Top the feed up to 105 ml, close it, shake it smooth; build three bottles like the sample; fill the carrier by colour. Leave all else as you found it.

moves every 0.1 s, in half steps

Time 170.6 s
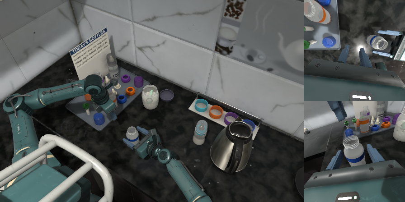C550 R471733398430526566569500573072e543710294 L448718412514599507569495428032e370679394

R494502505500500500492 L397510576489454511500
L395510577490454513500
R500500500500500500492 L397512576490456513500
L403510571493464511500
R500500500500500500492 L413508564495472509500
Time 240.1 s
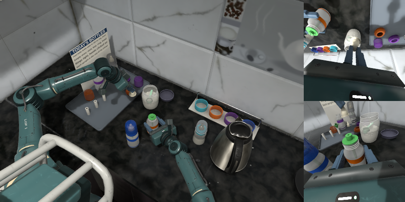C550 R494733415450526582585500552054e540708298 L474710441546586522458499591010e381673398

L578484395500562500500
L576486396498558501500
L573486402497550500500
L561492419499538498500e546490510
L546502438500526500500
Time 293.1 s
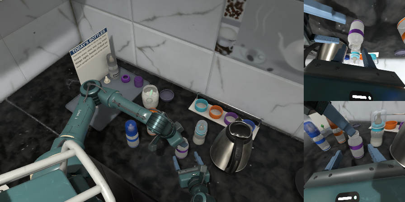C550 R529729369480526594598500521080e552693246 L525719381545587521456501590044e438678410

R499508547 L455442505494488502492
R495510555 L427448517492480503492
R491512553 L403454528489474506492
R492510547 L388458532487466506500
R493512539500500500492 L383460536485460507500
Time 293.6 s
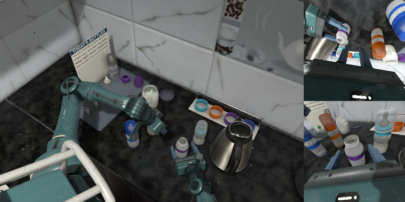C550 R527732383480526594598500521080e547699258 L502706387537590522436507577032e421674411

R496508524 L381464543485456507500
R499502508500502500492 L383472552485454507500
R500500500500502500492 L387482564486450508500
R500500500500500500492 L393494574487448510500
R500500500500500500492 L399506585489446509500
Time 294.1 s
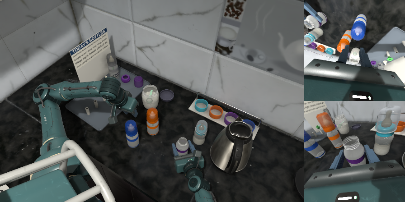C550 R527733385480526595598500520056e546700261 L472700403520595523409510541032e395677405

R500500500500500500492 L405514593491446507500
R500500500500500500492 L414524598493446508500e446516474
L424532601495446509500e461514477
Re500496500 L429538604496448508500e475510484
R500500500500500500492 L433540606498450507500
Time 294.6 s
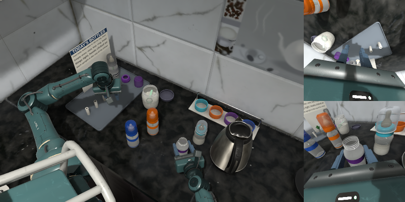C550 R527733385480526595598500520054e546699261 L450708430503597523400504492032e381681398

L435540608502454506500
L435542605502460506500
L438538600504466505500
L447534591504472505500
L460526569502480503500
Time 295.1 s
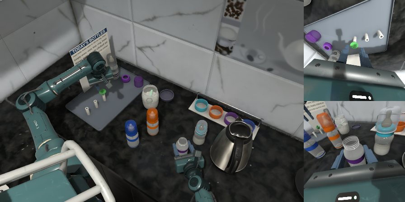C550 R526733385480526595598500520054e546699261 L434718455490597522408500460032e380680397

L474518548502488503500
L487510526
hold
hold
hold
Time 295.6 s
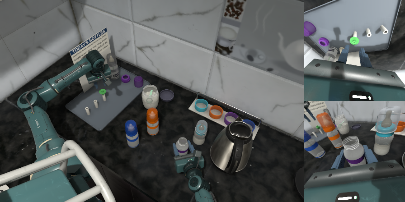C550 R526733385480526595598500520054e546700261 L431720459489597523410500457032e381680398

hold
L501524507
L499548511
L496556511
L496548508
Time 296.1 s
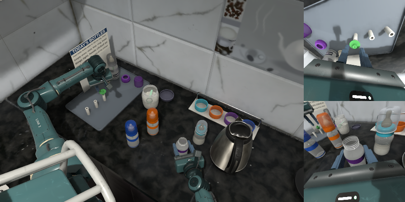C550 R526733385480526595598500520054e546699261 L430729461489597523410499457032e381680398

L498528504
L500510500
hold
L500500500500500500496
hold
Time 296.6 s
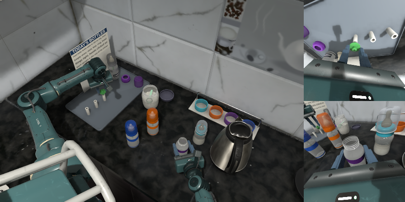C550 R526733385480526595598500520054e546700261 L430731462489597523410500457028e381680398

L500500500500500500496
hold
L500500500500500500496
hold
L500500500500500500496
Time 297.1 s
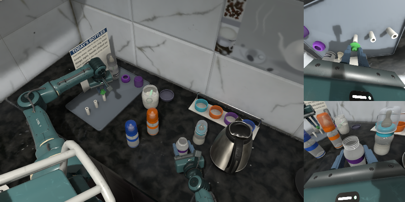C550 R526733385480526595598500520054e546700261 L430732462489597523410500457017e381680398

hold
L500500500500500500496
hold
L500500500500500500496
hold
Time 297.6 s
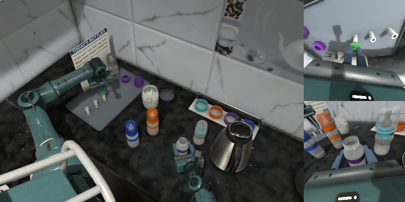C550 R526733385480526595598500520054e546700261 L430732462489597523410500457013e381680398

hold
hold
L500478500
L500454500
L500442500
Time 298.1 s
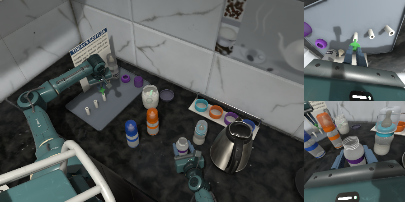C550 R526733385480526595598500520054e546700261 L430725462489597523410500457013e381680398

L502444499
L510442497500506500500
L525442496500514500500
L551452490500522500500
L578464482500530500500
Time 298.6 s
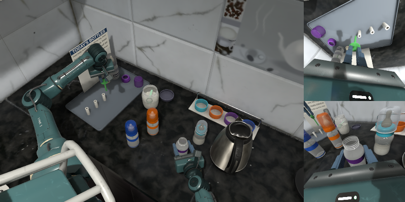C550 R526733385480526595598500520054e546700261 L438711460492597524405500469013e385679401

L601470476500542500500
L614468474500552500500
L620468471502558499500
L618468468502562499500
L609470467500562500500
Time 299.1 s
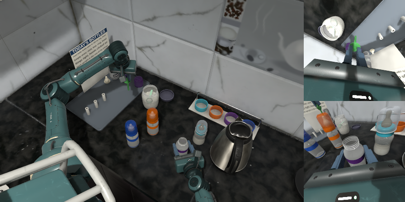C550 R526733385480526595598500520054e546700261 L469703452505597525402500520013e401678408

L600474465500560500500e558484513
L590478459500558500500
L585480453502558499500
L587484442500560500500
L586486432500564500500
